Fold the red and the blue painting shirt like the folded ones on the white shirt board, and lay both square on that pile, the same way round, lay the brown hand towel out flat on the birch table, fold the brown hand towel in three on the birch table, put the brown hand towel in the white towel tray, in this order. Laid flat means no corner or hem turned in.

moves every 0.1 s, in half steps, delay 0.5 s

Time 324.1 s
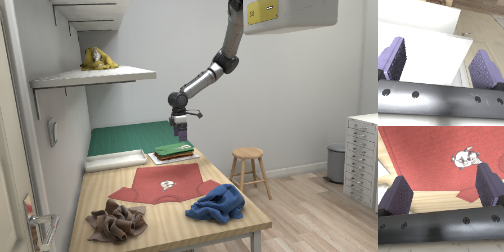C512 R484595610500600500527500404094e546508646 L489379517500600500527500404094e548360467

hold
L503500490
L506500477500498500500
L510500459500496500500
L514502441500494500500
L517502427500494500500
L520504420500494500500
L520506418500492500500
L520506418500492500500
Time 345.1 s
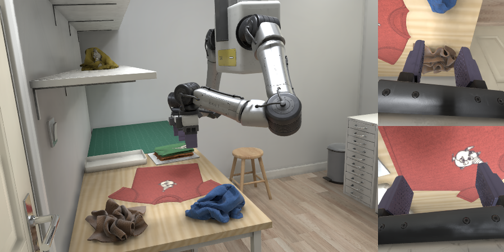C512 R484594611500600500527500404094e523572678 L499578514500600500508500400046e568546475

R500502500e471500509 L502516500e502516500
Re481502506 L500512500e500512500
hold
L500502500
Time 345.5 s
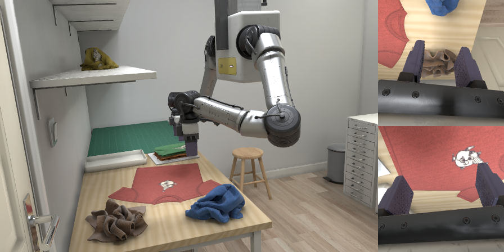C512 R484594611500600500527500404094e510577683 L498584514500600500508500400046e568555474

hold
hold
R500504500 L500504500
R500512500e498510502 L500512500e500512500
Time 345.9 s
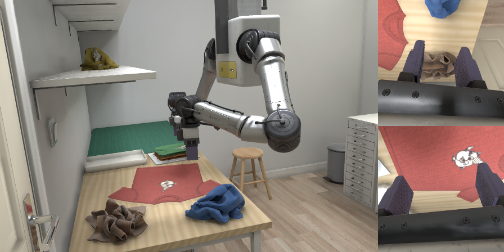C512 R484594611500600500527500404094e503577685 L498588514500600500508500400046e568558474

R500528500e496528502 L500528500e500528500
R500542500e500540500 L500542500e500542500
R500550500e504542502 L500550500e502544502
R500550500e504540502 L500550500e504542502
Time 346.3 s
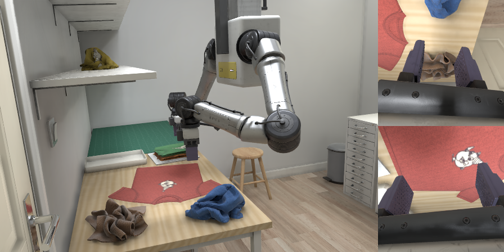C512 R484594611500600500527500404094e503577685 L498588514500600500508500400046e568558474

R500542500e500540502 L500544500e502540500
R500538500e500540500 L500538500e500540500
R500534500e498540500 L500534500e498538498
R500524500e496538496 L500524500e496534498
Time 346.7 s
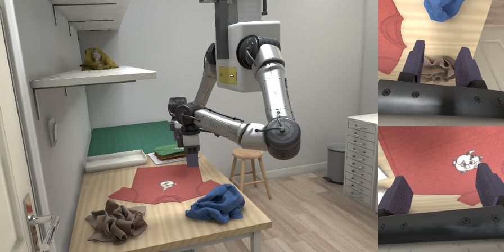C512 R484602611500600500527500404094e503582685 L498595514500600500508500400046e568564474

Re496520498
hold
hold
hold
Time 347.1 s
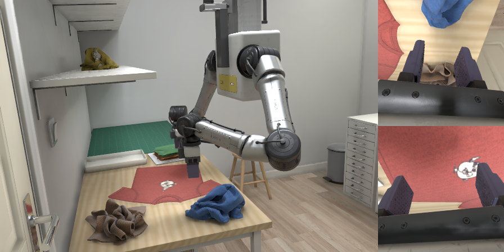C512 R484611611500600500527500404094e503591686 L499605514500600500508500400046e568573475

hold
R491502487e481494492 L499500512e492502501
R481502470500502500493e460488482 L497500526e484502502
R466500455500504500500e443482468 L494502538e474502503
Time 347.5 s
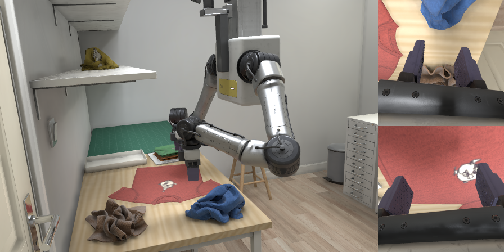C512 R484613611500600500527500404094e502596685 L498607514500600500508500400046e568577474

R459500444500506500488e432476459 L495502548e465502505
R452502437500506500500e422466454 L497504554e459500504
R448502433498506500494e418456450 L496506558e456498502
R445504430498506500500e423454448 L498508558e453496503
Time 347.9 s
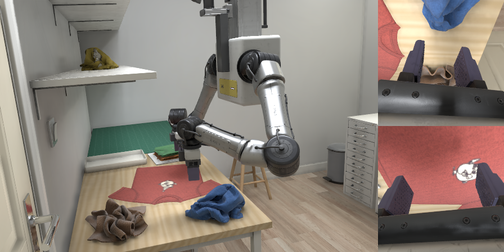C512 R483614609500600500527500404094e501595685 L499607516500600500508500400046e567577474

R444504432500506500494e447466443 L503508557e461504512
R446504434500506500500e470482437 L505510555e466508517
R450508437498506500495e482488438 L505512553e466510519
R446510440498506500500 L505512549e474516524
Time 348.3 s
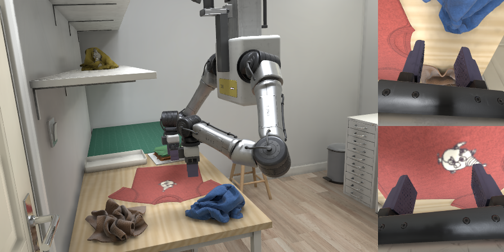C512 R473614596500600501523501403078e486590676 L498608527500600500508500400046e560578475

R444508440500506500494 L505514547e483522528
R445508442500506500500 L510516545
R447512445498506502493 L512520543
R445522446498506502500 L512532541
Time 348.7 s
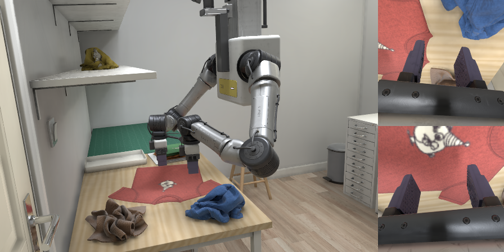C512 R461615582500600500518500402066e474582663 L498610540500600500508500400046e551578478

R445532448500506500495 L512544537
R450538455500504500500 L515550532
R456540462498504502497 L515552528
R466534473500504502500 L512542521
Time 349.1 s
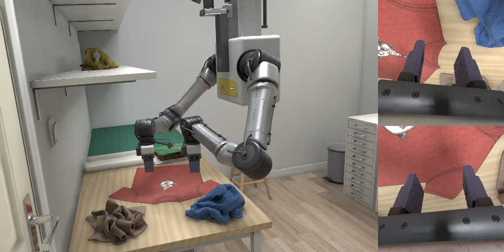C512 R449617569501600500513500401055e470579649 L500613550500600500508500400046e546583484

R476526480 L509530515
R487514489 L503516508
L502506502
hold
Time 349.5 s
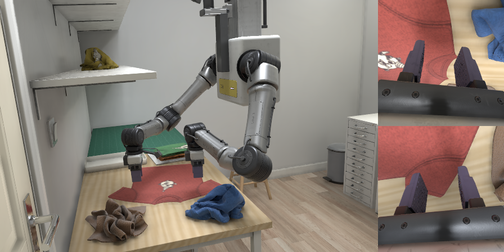C512 R437624558501600500509500400044e469574634 L503623558500600500508500400046e548588490

hold
R500506498 L498504498
R500514498 L498512498
R502522498 L500522496
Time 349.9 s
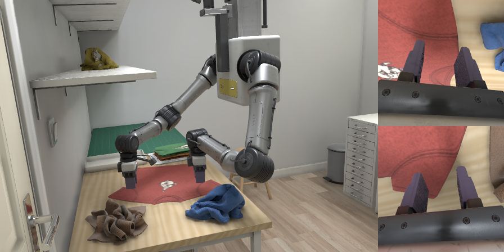C512 R433628554500600500508500400044e470572626 L504628560500600500508500400046e550590493

R502528498 L500528496
R500532498498502500500 L498530496
R500534496 L498532496
R500532496500500500500 L498532496
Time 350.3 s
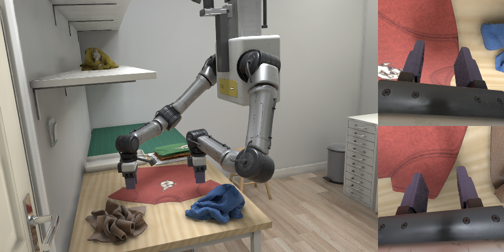C512 R433629554500600500508500400044e470572626 L504629560500600500508500400046e550590493

R502528498 L498530496
R500522498 L500522496
R500516498 L500516498
R500508500
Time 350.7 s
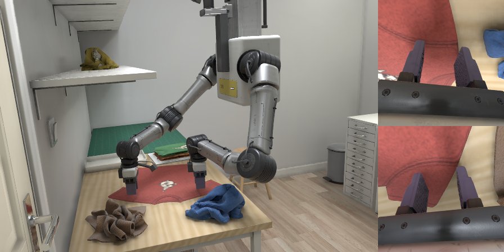C512 R433636554500600499507499400044e472573624 L504635559500600500508500400046e551591493

hold
hold
hold
hold
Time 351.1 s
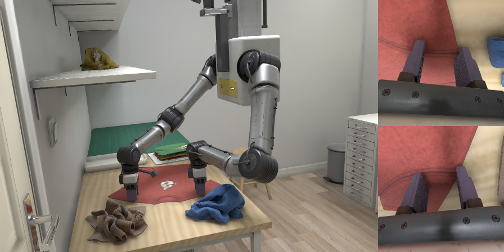C512 R433642553500600500507500400044e474573621 L504641559500600500508500400046e553591493

R500504500 L500502500
R500506500
R500506500 L500502500
R500506500
R500508500 L500502500
R502508500
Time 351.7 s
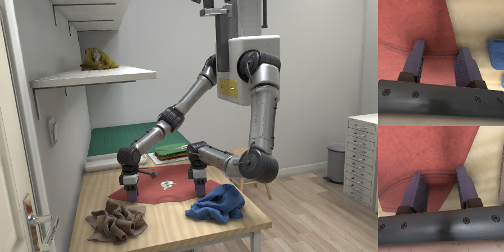C512 R433642553500600500507500400044e474573620 L504642558500600500508500400046e553591493

R502508500 L500502500
R502506500498500500492 L500502500500500500491
hold
R502506500498500500492
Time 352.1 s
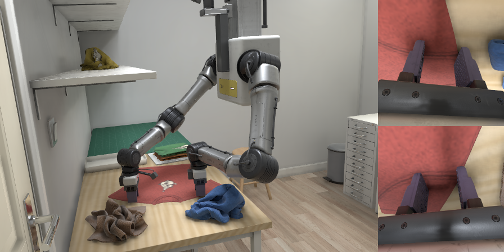C512 R433643553500600500507500400044e475573620 L504642558500600500508500400046e553591493

hold
hold
hold
R502506500500500500492 L502502500498500500493
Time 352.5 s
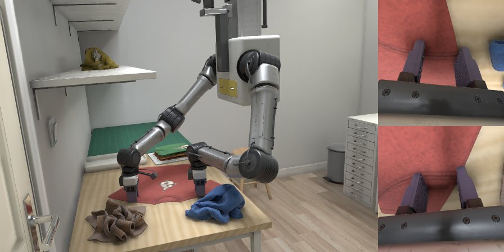C512 R433643553500600500507500400044e475573619 L504643558500600500508500400046e553591493

hold
L500500500
R502504498 L500500498
L500502498
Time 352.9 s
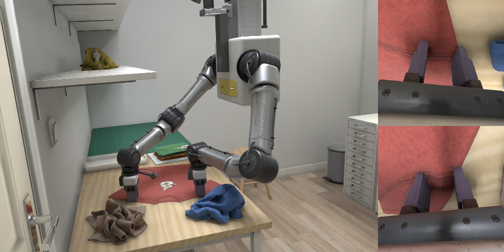C512 R433643553500600500507500400036e475573620 L504643559500600500508500400037e553591493

hold
R502506500 L502502500
L502502500
hold
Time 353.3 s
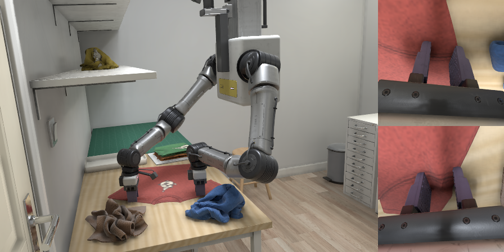C512 R433643553500600500507500400030e475573619 L504643559500600499508499400030e553592494

L500504500
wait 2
R502504500
L502502500
hold
R502506498
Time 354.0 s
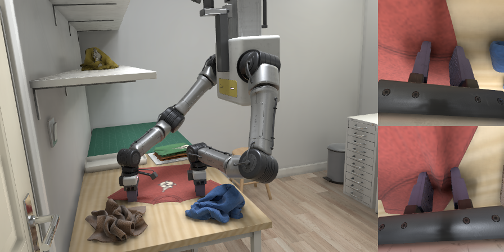C512 R433643553500600500507500400029e475573619 L504643558500600499508499400030e553592494

hold
L502504500
hold
R504504500
hold
L502504500500500500500
R502506500
hold
L502502500
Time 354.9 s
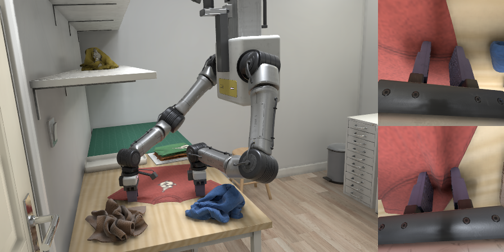C512 R433643553500600500507500400029e475573619 L504643558500600500508500400030e553592494

hold
L502504500
hold
hold
hold
hold
hold
hold
hold
hold
L502504500
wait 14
R502504500498500498492 L502504500500500500490
L502504500500500500490
R502506500 L502504500500500500490
hold
hold
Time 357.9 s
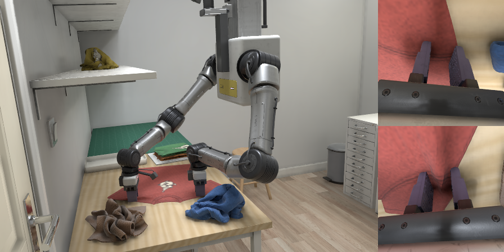C512 R433643553500600500507500400029e475573619 L504643558500600500508500400030e553592494

hold
R504506500500500500493 L502504498498500500494
hold
hold
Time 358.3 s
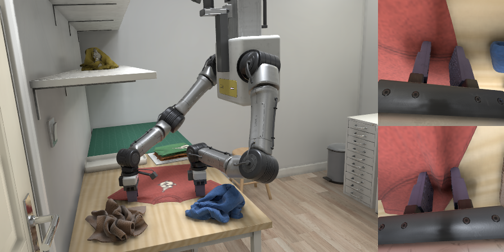C512 R433643553501600500507500400026e475573619 L504643559500600500508500400026e553592494

hold
R504506500500500500494 L502504498500500498494
hold
hold
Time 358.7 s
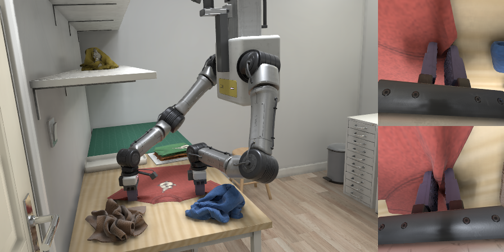C512 R433643553500600500508500400014e475573619 L504643559499600500508500400015e553592494

hold
L502506498500500500495
hold
L502504496
L502504498498500500500
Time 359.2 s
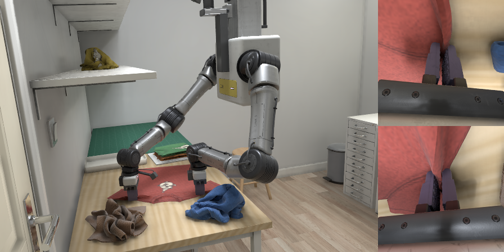C512 R433643553500600500508500400008e475573619 L504643559500600500508500400008e553592494

hold
hold
R502504500
hold
R502506500
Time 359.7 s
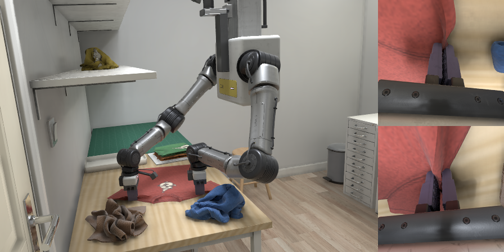C512 R433643553500600500508500400008e475573619 L504643559500600501508501400003e553592494

hold
hold
hold
hold
R502504500
hold
hold
R502506500
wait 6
R504504500
hold
R502506500498500500495
hold
hold
hold
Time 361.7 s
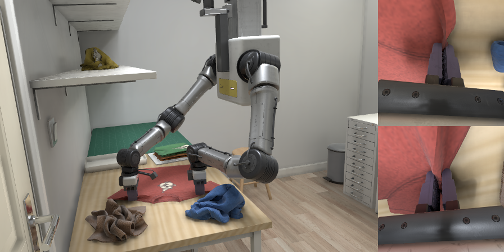C512 R433643553500600500508500400008e475573619 L504643559500600500508500400003e553592494

L502506498
R502508500
L502504498
R504506500
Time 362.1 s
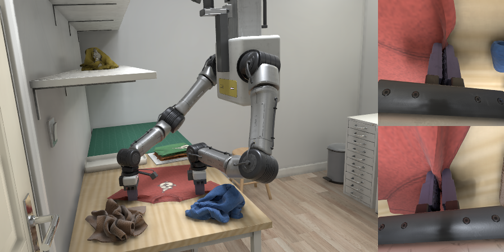C512 R433643553500600499508499400004e475573620 L504643559500600500508500400003e553592494

hold
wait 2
R499498510500504500500 L500496500500502500500
R494490522500508502500 L496488502500506502500
R487480535500510502500 L487480505498510502500
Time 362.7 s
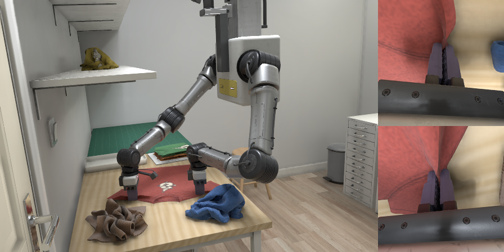C512 R433643553500600499508499400004e475573619 L504643559500600500508500400003e553592494

R482470542500512504500 L483472508498514504500
R479466548500516504500 L479466508498516504500
R481466550500518504500 L477464506498518504500
R483466551497520506500 L478466504497520506500
R483468549495520510500 L476468504495520508500
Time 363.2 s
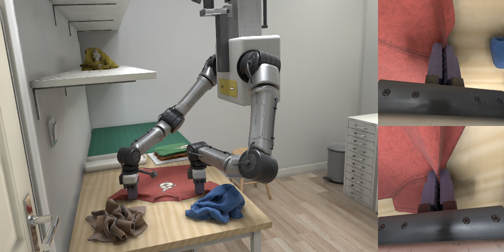C512 R432642556499600499504499400004e474575623 L503642559499600500505500400003e553591493

R485470549493520511500 L474470501491520511500
R485472551491520513500 L472472499489522513500
R487474551489522513500e501508568 L470472497491522513500
R487476549489522513500 L470474497491520513500
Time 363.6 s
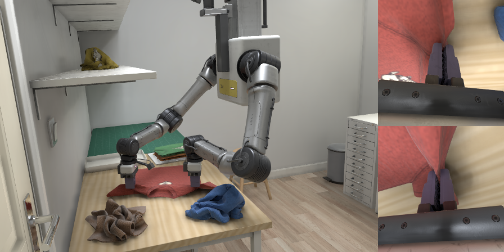C512 R428634567496600499492498400004e471577636 L498634560496600498492498400003e547590494

R489476549491520513500 L468476495489520513500
R491476549491522513500 L468476497489522513500
R491478549491522513500 L466476497488522515500
R489476547489520513500 L466478495491520513500
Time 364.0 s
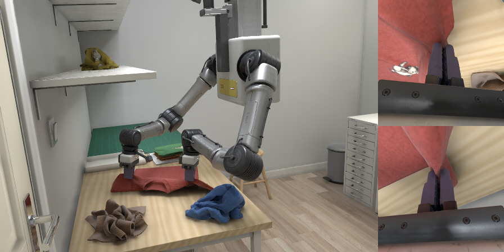C512 R425627578486599494477491403004e471580650 L492627560486599493476490403003e541588493

R490476545489520513500 L466476495491520513500
R490476541491522513500 L466474495489522513500
R490476539490522515500 L466474497489522513500
R492474537490522515500 L464474497490520515500e473474489
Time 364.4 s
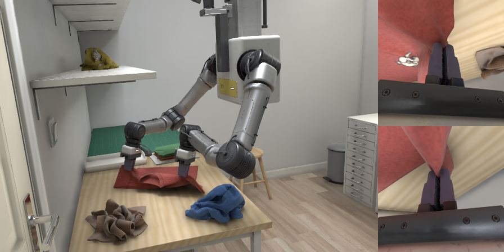C512 R423622589475596490462480410004e473582664 L485622560475596489462480410003e534585492

R491472535489522513500 L464472497490520515500
R489472531489520513500e511498531 L462470494489520513500
R489470527487516515500 L462468494487518515500
R490466525484512517500 L462468496484514517500
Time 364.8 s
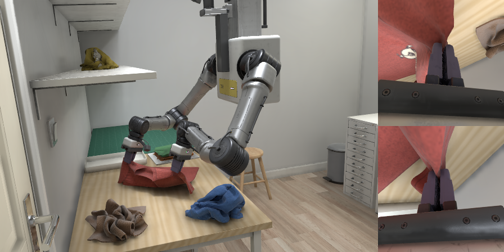C512 R421616599463592487451469418004e477583674 L478616559463592486451468419003e529581491

R490466523482512518500 L464466497482510518500
R490464523482512518500 L462464496482510518500
R490462523482510518500 L462462494482512516500
R490462521482510518500 L460462494482512516500
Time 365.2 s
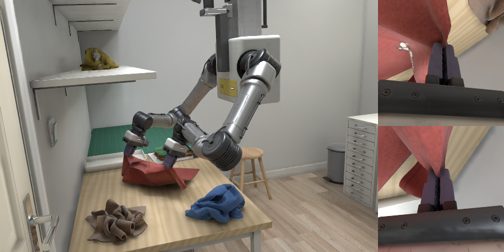C512 R419610606451586486443457430004e480583682 L470610558451586485444456430003e523575489

R490462519484512519500e514500523 L460460496482510518500
R490462519484512517500 L460460496482510518500
R490458519482512518500 L458458494482512518500
R492458517482512518500 L458458494482512518500
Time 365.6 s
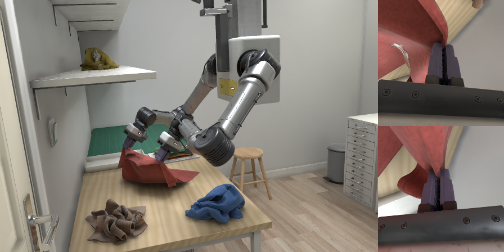C512 R416602611439577480444441442004e484584689 L461602557439576480445440442003e518571489

R493456513482512518500 L458458494482510516500e474466497
R493456513482510516500 L458456496482510516500e474464497
R493458511484510517500 L460458496484510517500
R495464510487510515500 L466464497485510515500
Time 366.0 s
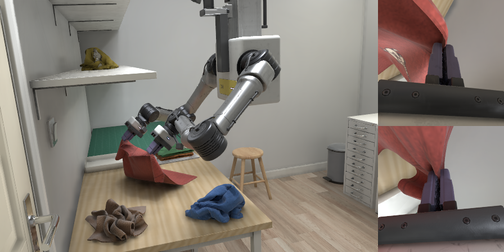C512 R414593616428565477449427455004e488584694 L452593556427564476449426455003e512566489

R498474504489508511500 L474470497489508511500
R498480504491504509500 L482478498493504507500
R498488502495502506500 L490488499495502506500
hold
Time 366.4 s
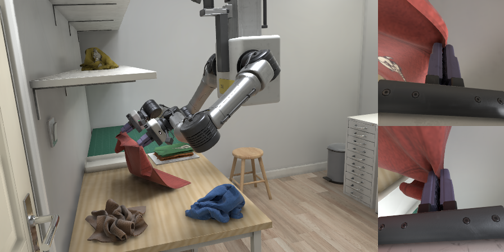C512 R413584619418551475456415469004e492585696 L443584555418551475457415470003e507559489

hold
hold
hold
hold
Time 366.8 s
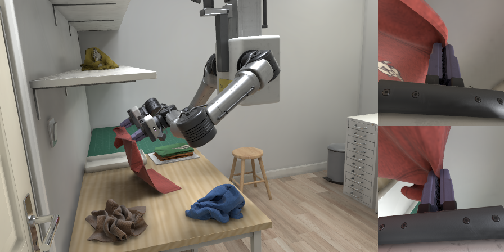C512 R412578620413543476462410478004e494587696 L438578555413543475462410479003e504554488

hold
hold
hold
hold
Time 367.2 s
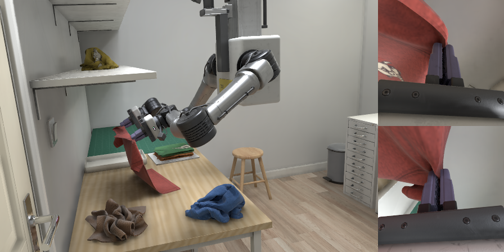C512 R412578620413542476462410478004e494587695 L438578555413542475463410479003e504554488

hold
hold
hold
hold
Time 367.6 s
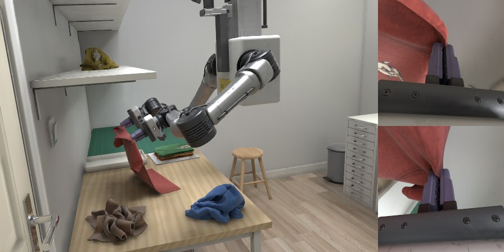C512 R412578620413543476462410478004e494587695 L438578555413542475463410479003e504554488

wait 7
R496492500498500504500e496496504 L494492499498500502500
R492482499495500506500e494494501 L486482499495500506500
R486472499495502510500e494498497 L478472496495500510500
R482464498493502513500 L473464493493502513500
R480458498490500515500 L469458493490502515500
R478452498490500517500 L466452495490502517500
R476450498490502519500 L466450495490500517500e484472500
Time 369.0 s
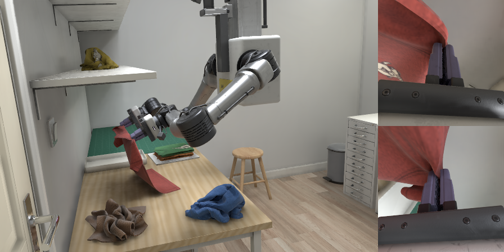C512 R412577620412541476464409479004e494587696 L437577555412541475463409480003e504554489

R478452498488502519500 L467452493490500517500e486474501
R478452498488502517500 L467452493490502517500e488474501
R478452498490502517500 L466452495490502517500
R480454498490502517500e487496489 L468456495490502517500
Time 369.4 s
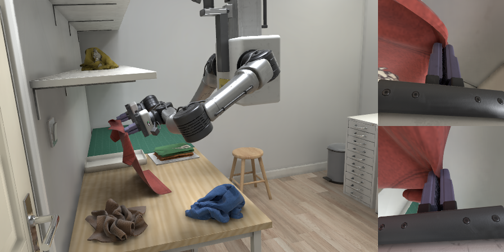C512 R408569620408531474473405485004e492586694 L431569553408530474473405486003e502550489

R482460498492500515500e489496491 L472460495492502515500
R486470499495500512500e491500491 L480470496495500512500
R492478499495500508500 L484478496495500508500
R496488500 L492488499
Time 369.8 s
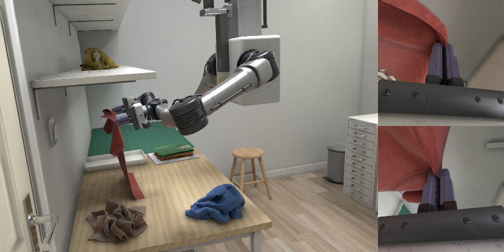C512 R403558619405516474485401493004e490586691 L423558552405516473485401493003e498545489

R498496500498500502500
hold
hold
hold
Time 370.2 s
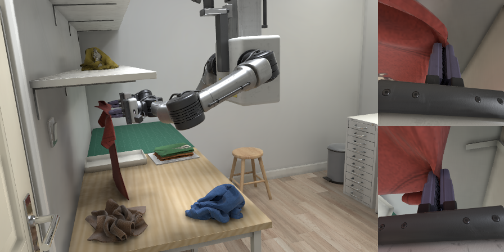C512 R399550619404505473495400498004e487586689 L418550551404505473495400498003e496541489

hold
hold
hold
hold
